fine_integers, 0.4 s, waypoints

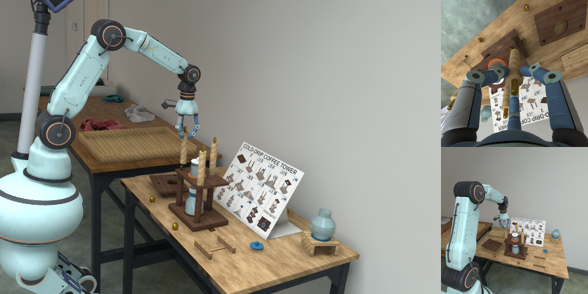R 474 -6 338, 1 0 -100, 89 46 0, 20, tips 0 -18 146, 16 10 146, -16 9 146. Base. Camera -340 -1540 839, 52 80 -30, 85 -52 9
47366,-562,33783,16286,26807,29,2046,0,-1777,14586,1623,956,14570,-1582,873,14598,0,0,0

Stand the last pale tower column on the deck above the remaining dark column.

46420,-1152,32575,16283,26805,26,551,0,202,13489,-763,-427,12969,757,-671,12998,0,-2,-1
